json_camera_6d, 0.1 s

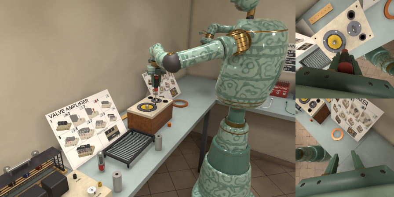R 446 -380 1742, -41 89 19, -39 -36 85, 40. L 52 -86 1316, -1 91 40, 98 -8 19, 29. Base. Camera 735, 0 -92 -40
{"right": {"position": [0.446, -0.380, 1.742], "rotation": [-0.824, -0.275, -0.496, -0.391, -0.357, 0.848], "gripper": 0.040}, "left": {"position": [0.052, -0.086, 1.316], "rotation": [-0.205, -0.397, 0.895, 0.979, -0.077, 0.190], "gripper": 0.029}, "base": [0.000, 0.000, 0.000]}

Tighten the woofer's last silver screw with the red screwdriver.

{"right": {"position": [0.446, -0.381, 1.742], "rotation": [-0.824, -0.274, -0.496, -0.391, -0.357, 0.848], "gripper": 0.040}, "left": {"position": [0.051, -0.091, 1.315], "rotation": [-0.162, -0.400, 0.902, 0.987, -0.060, 0.151], "gripper": 0.000}, "base": [0.000, 0.000, 0.000]}
